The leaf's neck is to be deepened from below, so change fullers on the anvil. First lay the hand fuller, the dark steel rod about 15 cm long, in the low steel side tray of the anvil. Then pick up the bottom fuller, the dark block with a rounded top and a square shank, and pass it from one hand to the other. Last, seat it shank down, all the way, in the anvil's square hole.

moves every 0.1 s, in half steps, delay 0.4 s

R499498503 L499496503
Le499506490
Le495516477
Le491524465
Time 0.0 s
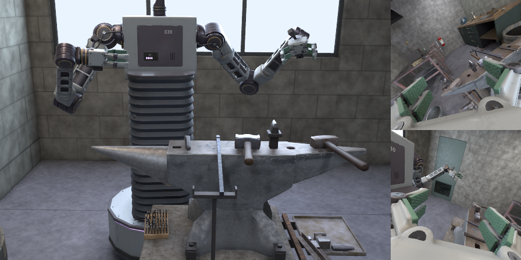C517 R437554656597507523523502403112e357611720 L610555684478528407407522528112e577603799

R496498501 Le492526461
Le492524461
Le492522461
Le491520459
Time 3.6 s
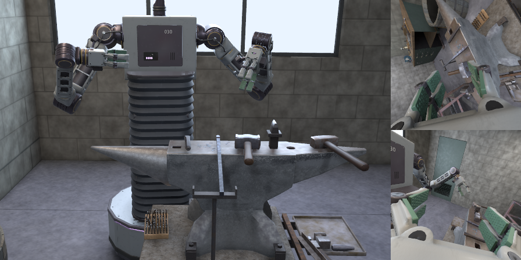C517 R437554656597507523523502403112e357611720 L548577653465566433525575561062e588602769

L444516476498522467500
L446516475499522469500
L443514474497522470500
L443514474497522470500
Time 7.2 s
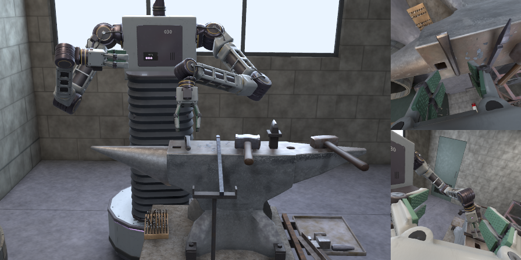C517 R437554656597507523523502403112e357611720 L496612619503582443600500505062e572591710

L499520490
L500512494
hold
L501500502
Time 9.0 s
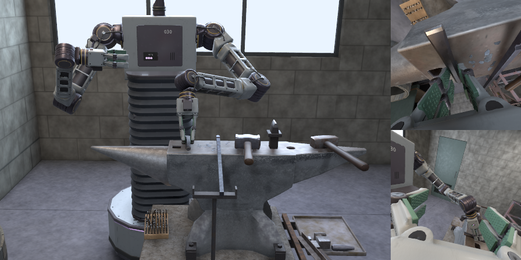C517 R437554656597507523523502403112e357611720 L496621614502582443600500503020e571592710

L541408529500498500500
L570436541500494500500e555474527
L592468551500492500500
L603494555500492500500
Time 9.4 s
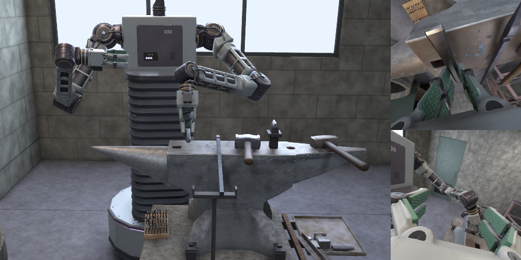C517 R437554656597507523523502403112e357611720 L496609615502582443600500503020e573588708

L605502555500494500500
L605506555499494498500
L603504554499492498500
L596504552502492499500e566446588
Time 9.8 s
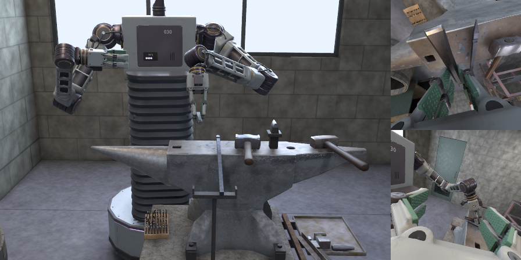C517 R437554656597507523523502403112e357611720 L511598624504582442600500507020e586584718

L591504549502494499500e558434584
L585504544500494500500e552428584
L578506542e542422579
L575506539499496498500e534416573
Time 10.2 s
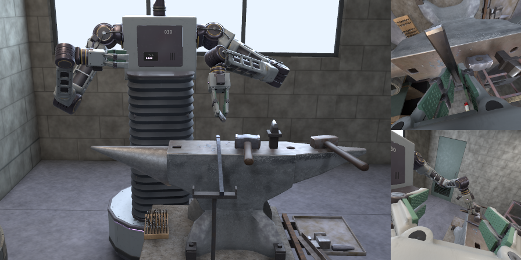C517 R437554656597507523523502403112e357611720 L532600635506581442599500512020e601575738

L575508537501494497500e527408567
L577512537502494499500
L580518535502494499500
L589526537500494500500
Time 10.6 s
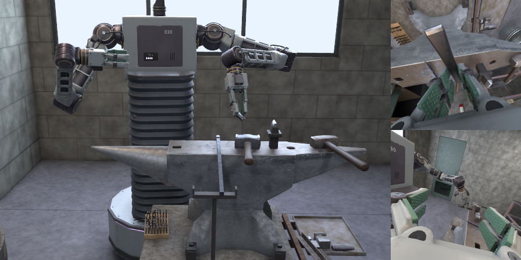C517 R437554656597507523523502403112e357611720 L552603645509581442599500515020e611558755

L595534535500492500500
L596540533500492500500
L594550527502492499500
L593556521501492497500
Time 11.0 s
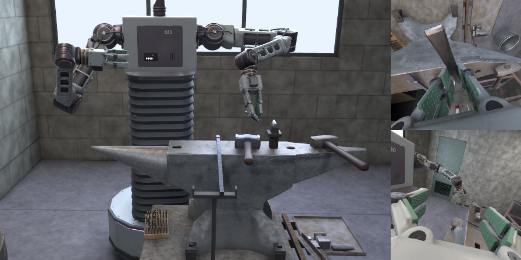C517 R437554656597507523523502403112e357611720 L566607651511582443598500519020e613535768

L589564516499490498500
L583570511500490500500
L577576505500490500500
L573580500502490499500
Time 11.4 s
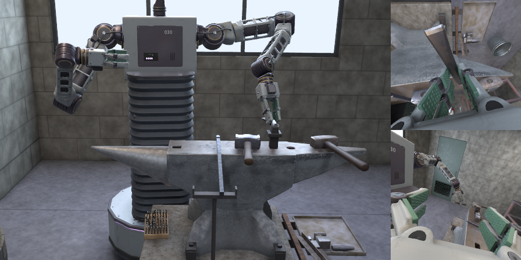C517 R437554656597507523523502403112e357611720 L587617656514582444597501525020e611524773

L568584495500490500500
L562586491499490498500
L557590488499490498500
L556590484500490500500
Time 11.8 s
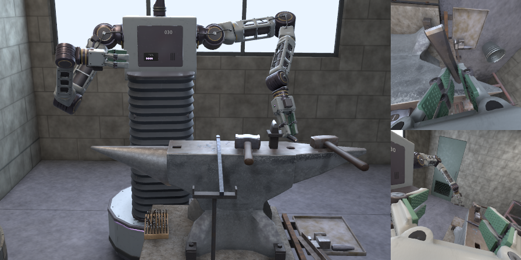C517 R437554656597507523523502403112e357611720 L604633658518582445595501531020e612531770

L553592483500492500500
L553590481499492498500
L553592481499490498500
L553590481500490500500
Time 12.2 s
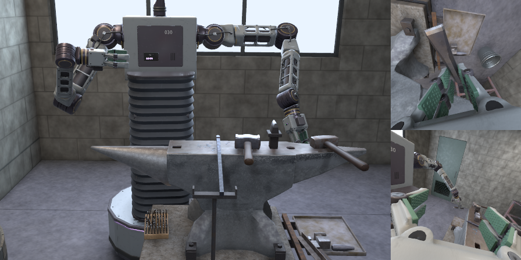C517 R437554656597507523523502403112e357611720 L618652655522582447593500538020e613546766

L549588482500492500500
L543578484500492500500e468576453
L534562487500492500500e470560457
L522538489e477542465
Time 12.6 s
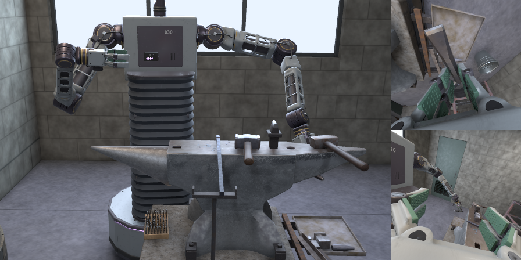C517 R437554656597507523523502403112e357611720 L630673651525582448590500543020e610565760

L509520495e485526478
L501504497e492516488
Le498506492
hold
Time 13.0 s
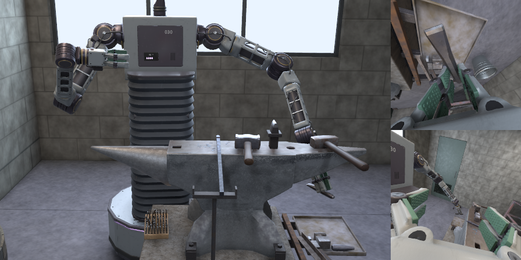C517 R437554656597507523523502403112e357611720 L640689648527582449588501548020e604578752

hold
R499500503 L498496501
R499510503e501512497 L498506501e499516496
R497526503e501530497 L498522501e499532496
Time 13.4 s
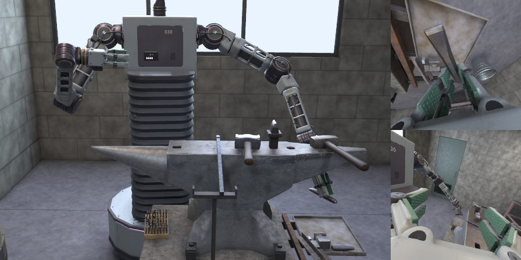C517 R437554656597507523523502403112e357611720 L641691647527582449588500548020e603579751

R496542501e501544497 L496540501e497548497
R498550501e503548501 L498548501e494554494
R499548503e503544501 L499544503e496550495
R497544503e502542499 L499538503e499544496
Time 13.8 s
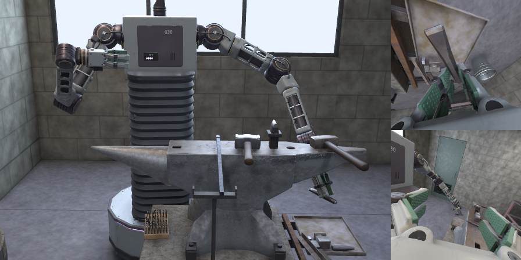C517 R437556657597507523523502403112e357614720 L641693647527582449588501548020e603582751

R497538503e501542496 L499532503e499542498
R497536503e500540494 L498532501e499542498
R499528503e501538489 L499524503e504536501
Re501524489 L499510503e504522501
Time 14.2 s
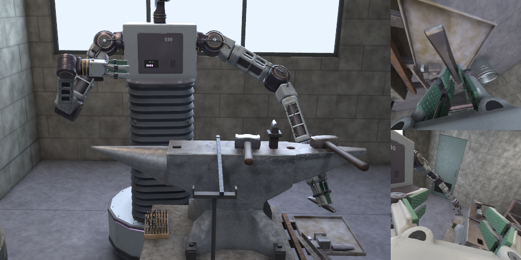C517 R437567656597507523523503403112e357623721 L641704647527582449588501548020e602592750

L499496503e502508499
Le499500496
hold
hold
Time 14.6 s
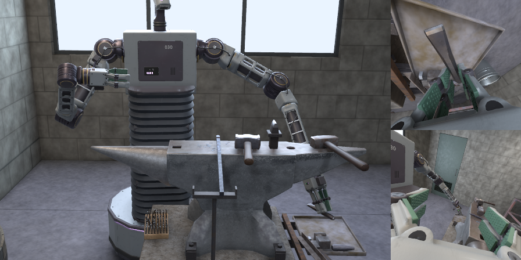C517 R437574656597507523523502403112e357631720 L641711647527582449588500548020e603599751

L499502498
L500510494
L502526485
L506536479501498497500
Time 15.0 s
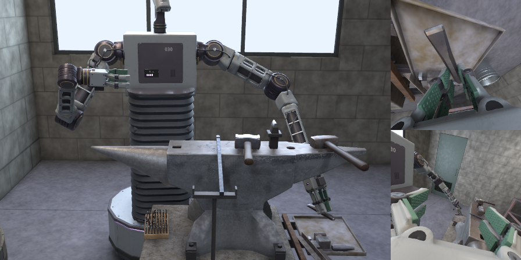C517 R437574657597507523523502403112e357631720 L641711647527582449588501548020e603599751

L504542480
R496498501 L505538482
L503530489500500500500
L501522496
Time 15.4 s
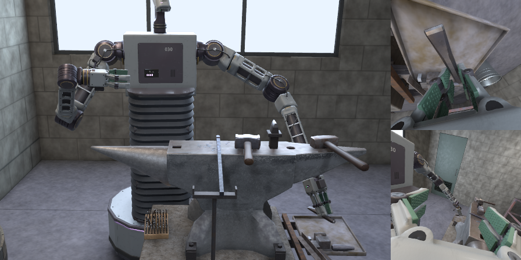C517 R437574657597507523523502403112e357631720 L641715644527582449588501548020e599604746

L500514500
L499510503
L499502503
L497504503500500500530
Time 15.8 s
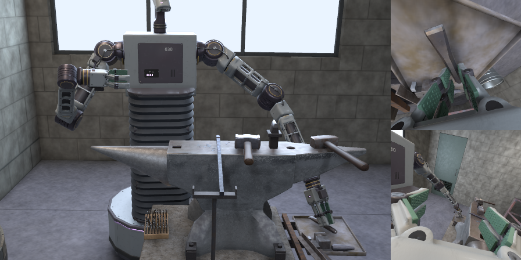C517 R437574656597507523523502403112e357631720 L642724641528582450587500548020e592611738

hold
hold
hold
R499498503
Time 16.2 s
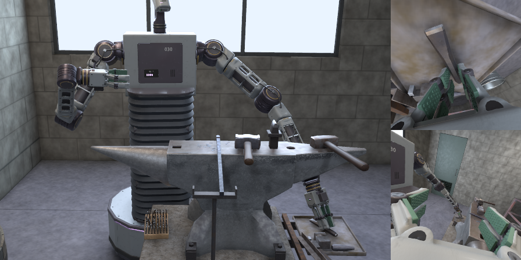C517 R437574657597507523523502403112e357631720 L643726640528582450587500549020e591612736

hold
hold
hold
L495486504
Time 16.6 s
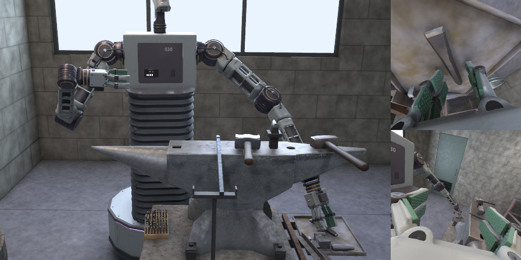C517 R437574656597507523523502403112e357631720 L643727640528582450587500549050e590612736

L494474508
L492454515
L488438521
L483424520e550442551
L478416522499498503500
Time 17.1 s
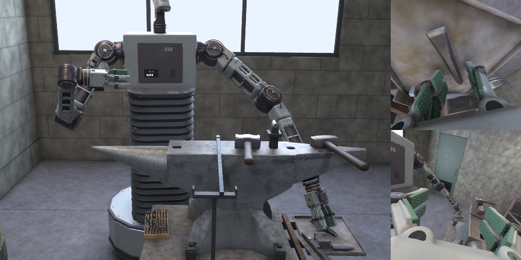C517 R437574656597507523523502403112e357631720 L642725641528582450587500549050e593610738

L475416520498494507516
L474426519495488518500
L475436514494482527500
L476438512493478532500
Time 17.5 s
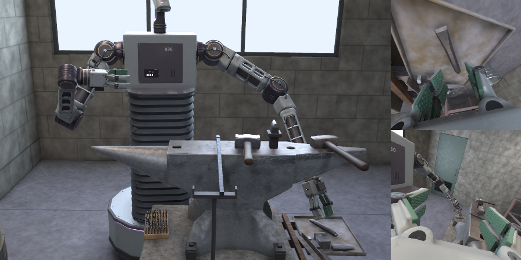C517 R437574657597507523523502403112e357631720 L639711645528582450587500549050e603599750

L474440510491476532500
L471438509491476532500
L469438508491478532500
L471438507493478532500
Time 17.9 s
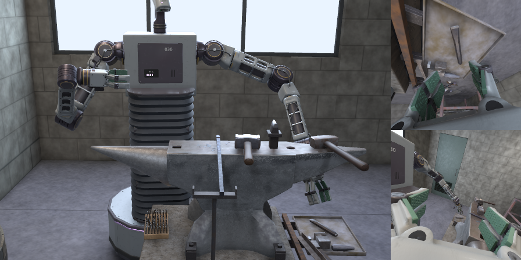C517 R437574656597507523523502403112e357631720 L634698648521584450579516559066e609588757

L471440509493478532500
L471440507491478532500
L469440508491478532500
L469440508493478532500
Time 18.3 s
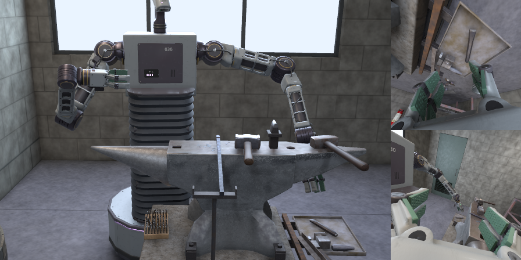C517 R437574656597507523523502403112e357631720 L629686650511584447563535569066e612577761

L471440509493478532500
L471440507493478530500
L471440507493478530500
L471440507491478530500
